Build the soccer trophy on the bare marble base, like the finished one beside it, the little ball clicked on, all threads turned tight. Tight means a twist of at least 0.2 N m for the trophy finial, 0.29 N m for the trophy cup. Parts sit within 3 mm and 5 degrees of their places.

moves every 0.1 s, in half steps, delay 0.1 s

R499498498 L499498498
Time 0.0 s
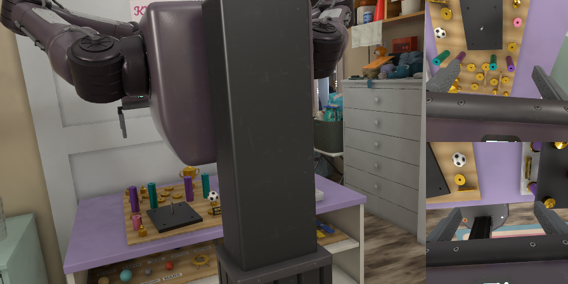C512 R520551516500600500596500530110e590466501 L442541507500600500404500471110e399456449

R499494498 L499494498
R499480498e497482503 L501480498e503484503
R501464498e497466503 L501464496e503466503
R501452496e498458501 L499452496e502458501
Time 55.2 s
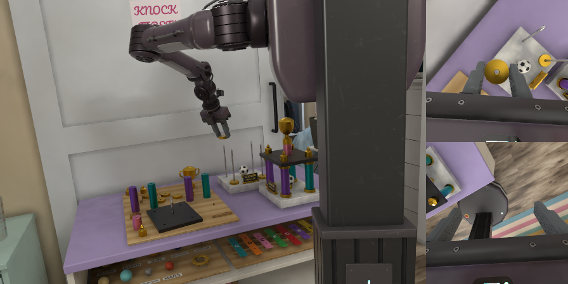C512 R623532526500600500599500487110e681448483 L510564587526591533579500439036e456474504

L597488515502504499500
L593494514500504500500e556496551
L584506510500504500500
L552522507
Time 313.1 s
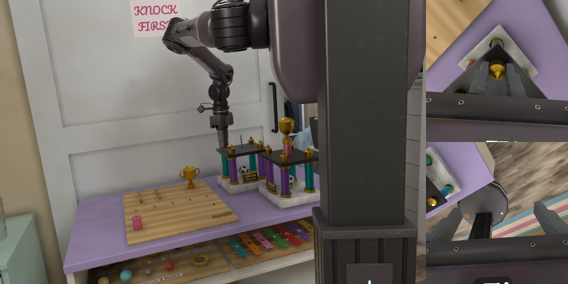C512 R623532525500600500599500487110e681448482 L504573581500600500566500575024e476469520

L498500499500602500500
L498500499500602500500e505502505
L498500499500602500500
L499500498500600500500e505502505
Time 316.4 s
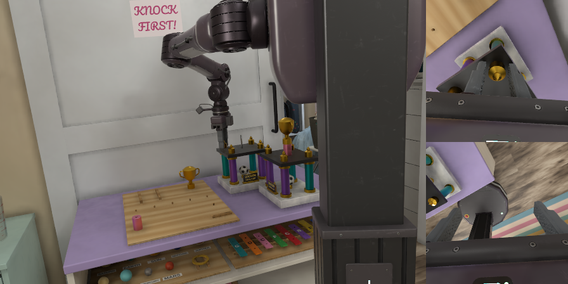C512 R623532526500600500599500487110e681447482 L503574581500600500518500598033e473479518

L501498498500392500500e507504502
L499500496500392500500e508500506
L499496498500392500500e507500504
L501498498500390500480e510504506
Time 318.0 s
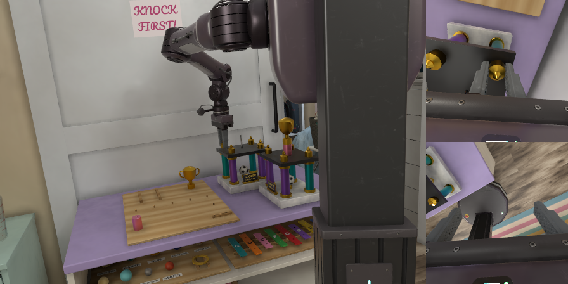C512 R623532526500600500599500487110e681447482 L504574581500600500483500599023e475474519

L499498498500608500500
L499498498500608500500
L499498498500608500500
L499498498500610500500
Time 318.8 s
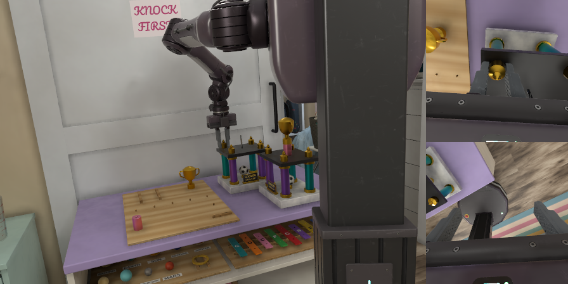C512 R623532526500600500599500487110e681447483 L503574581500600500600500507023e476469520

L499498498502608499500e502508501
L499498498502608499500
L499498498500608500500e510504506
L499498498502610499510
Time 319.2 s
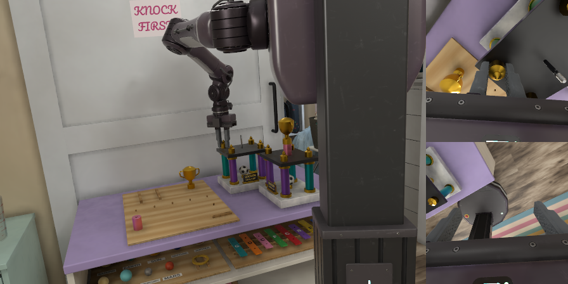C512 R623532526500600500599500487110e681448482 L503574581500600500572500431023e476470520

L499498498502608499500e505502503
L499498498500600500500
L499498498500562500500
hold
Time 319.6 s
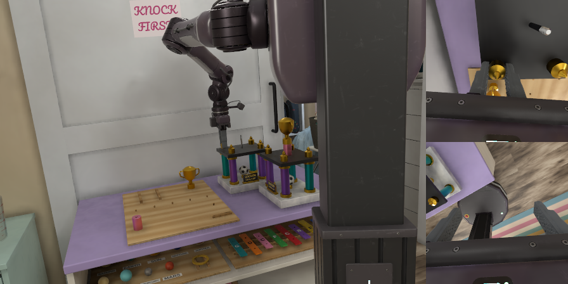C512 R623532525500600500599500487110e681448482 L503574581500600500504500400027e477468520

L501498498500504500500
hold
hold
hold
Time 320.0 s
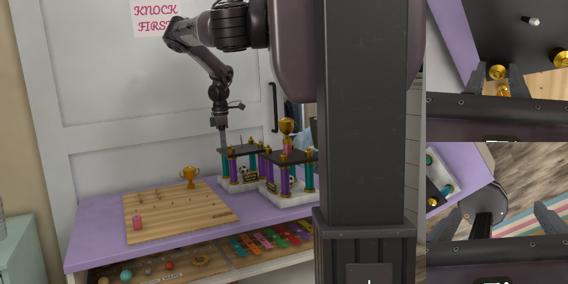C512 R623532526500600500599500487110e681448482 L503574582500600500500500400033e477468520

L501498496500452500500
L499498496500406500500
L499500496500392500500
L499498498500392500500
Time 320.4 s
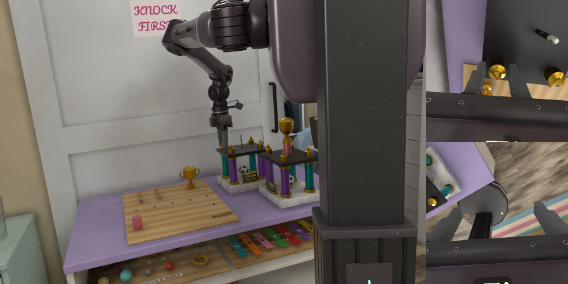C512 R623532526500600500599500487110e681448482 L503574581500600500553500415033e475472520

L499498498500392500500
L501498498500392500500
L501498496500392500500
L501498496500392500500
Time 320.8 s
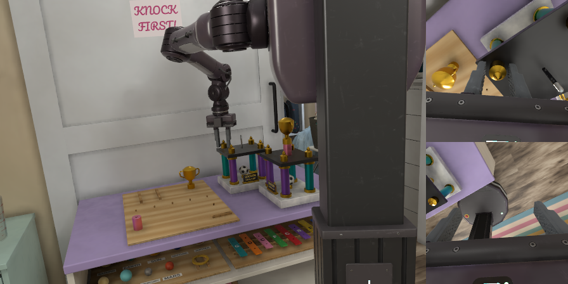C512 R623532526500600500599500487110e681448482 L503574581500600500598500483033e473477519

L501498498500392500500
L499500498500392500500
L499500498500392500500e507506504
L501498498500392500500
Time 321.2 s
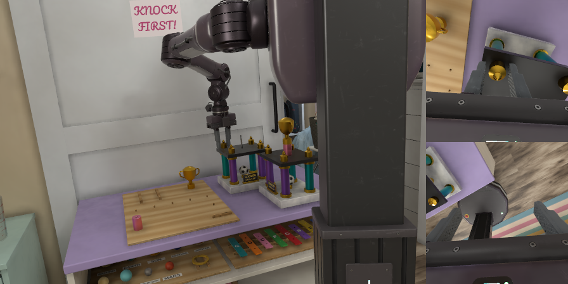C512 R623532526500600500599500487110e681448482 L503574581500600500579500562033e473480518

L503496497500392500500e510496508
L499498496500392500500
L501498498500392500500e510498508
L499500496498390501500
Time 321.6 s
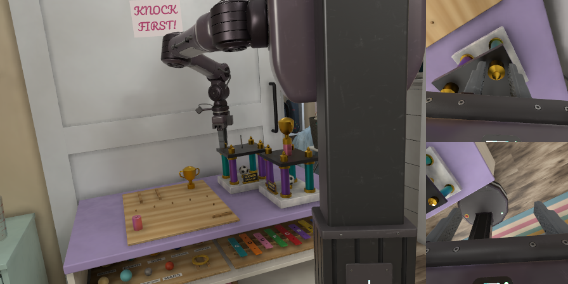C512 R623532526500600500599500487110e681447483 L503574581500600500507500600033e473479518

L501496498500392500500e507504504
L501498496500392500500e508500506
L499498498500392500500e507500502
L499498498500392500479e507504502
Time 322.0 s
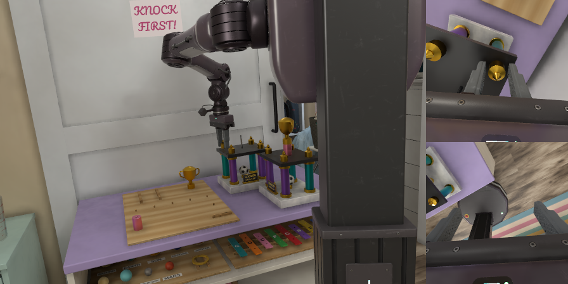C512 R623532526500600500599500487110e681448482 L503574581500600500431500573033e473480518

L501498498500392500500e507508502
L501498498500398500500e510500506
L499498496500436500500
L501498498500486500500
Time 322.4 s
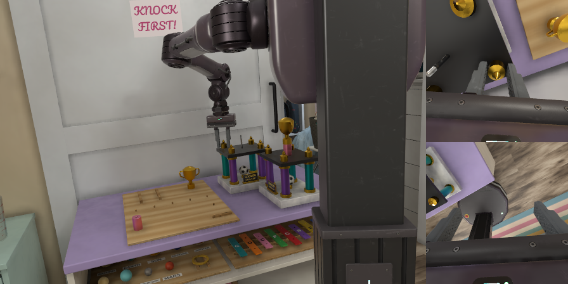C512 R623532526500600500599500487110e681447482 L503574581500600500401500512024e473480518

L499498498500544500500
L499498498502588499500
L499498498502606499500e508478508
L499498498500610500500
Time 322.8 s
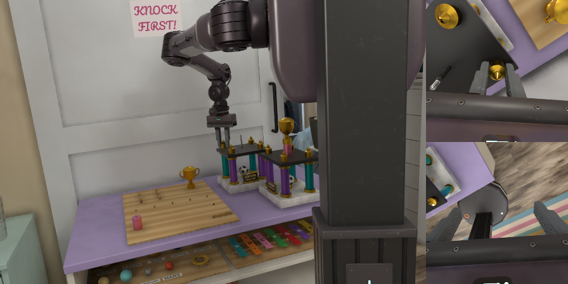C512 R623532525500600500599500487110e681447482 L503574581500600500422500562024e474477519

L499498498500608500500
L499498498500608500500
L499498498500608500500
L499498498500608500500
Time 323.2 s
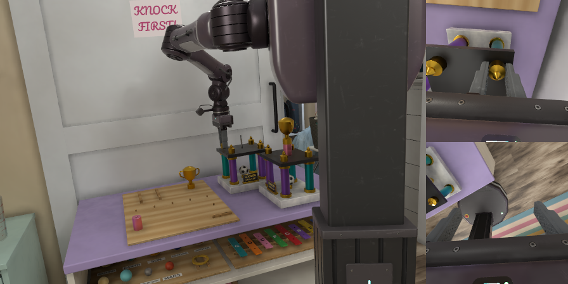C512 R623532526500600500599500487110e681447482 L503574581500600500493500600024e475473520

L499498498500608500500
L499498498500608500500
L499498498500610500500
L499498498500608500500e510498506
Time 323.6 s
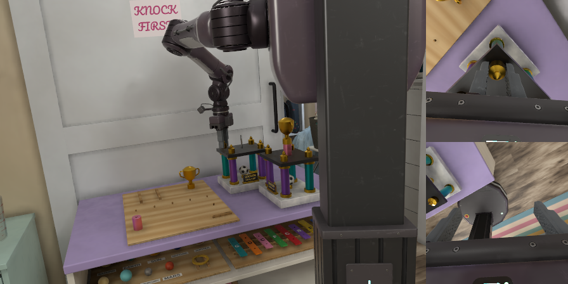C512 R623532526500600500599500487110e681447482 L503574581500600500570500571024e476470520

L499498498500608500500
L499498498502608499500e505500503
L499498498502608499500e502510501
L499498498502608499500
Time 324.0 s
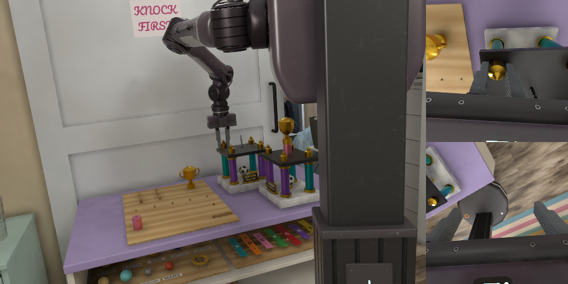C512 R623532526500600500599500487110e681448482 L503574581500600500600500496024e476470520

L499498498502608499500e505502503
L499496498500608500500e503508503
L499496498500608500500
L499496498502608499510e509504504
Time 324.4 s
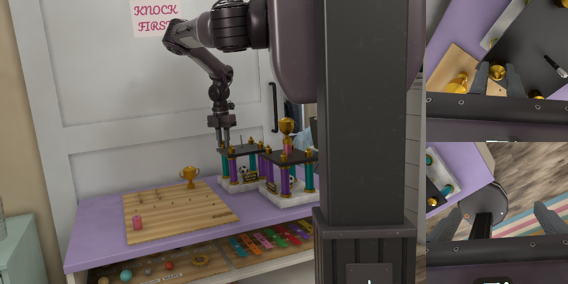C512 R623532526500600500599500487110e681448482 L503574581500600500565500424024e476469520

L499496498502608499500e502506501
L499496498500602500500
L499496498500564500500
hold
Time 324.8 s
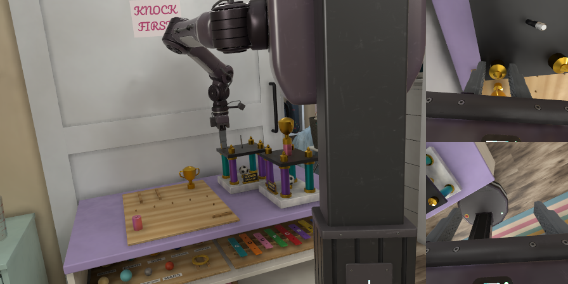C512 R623532526500600500599500487110e681448482 L503574582500600500502500400034e477468520

hold
hold
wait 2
L501498496500454500500
L501498496500408500500
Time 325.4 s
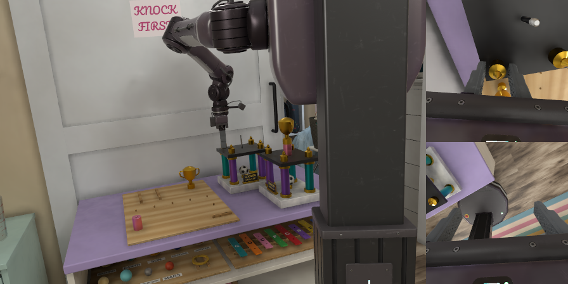C512 R623532526500600500599500487110e681448482 L503574582500600500506500400034e476469520

L499500496500394500500
L499500498500392500500
L499498498500390500500
L499498498500392500500
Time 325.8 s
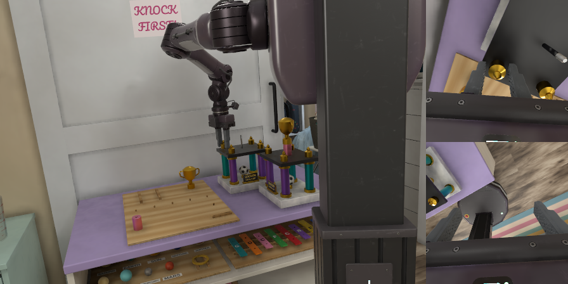C512 R623532526500600500599500487110e681448482 L503574582500600500577500436034e474474519

L501498498500392500500
L501498496500392500500
L501498496500392500500
L499498498500392500500
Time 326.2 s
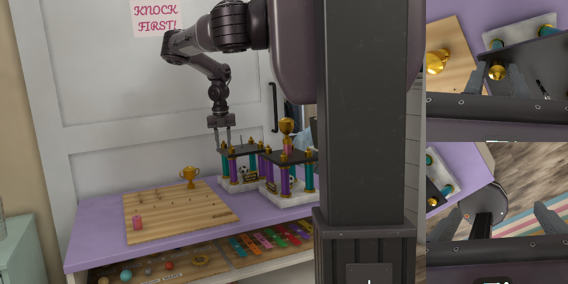C512 R623532526500600500599500487110e681448482 L503574581500600500599500514034e473479518

L499498498500392500500e510502508
L501500498500392500500
L501498498500392500500e510498508
L501500496500392500500
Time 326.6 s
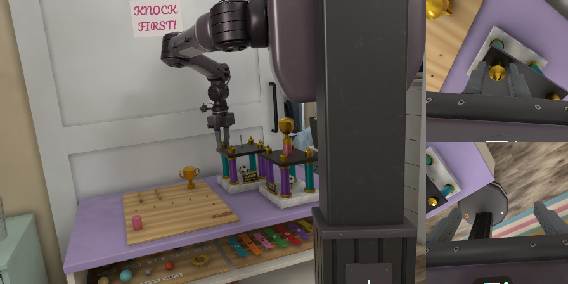C512 R623532526500600500599500487110e681447483 L503574581500600500556500583034e473480518

L502496499500392500500e510500508
L499500496498392501500
L499496498500392500500e507500504
L501498496500392500500
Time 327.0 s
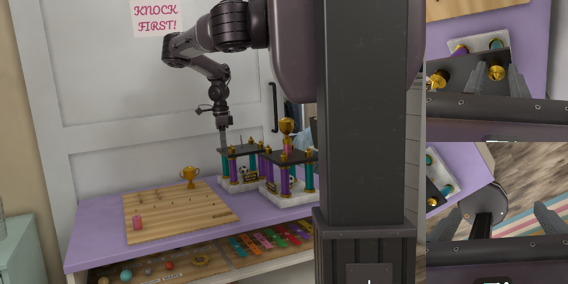C512 R623532526500600500599500487110e681448482 L503574582500600500476500597034e473480518

L501498498500392500500e510500506
L499498496500392500479
L501496498500392500500e507496502
L501500496500400500500
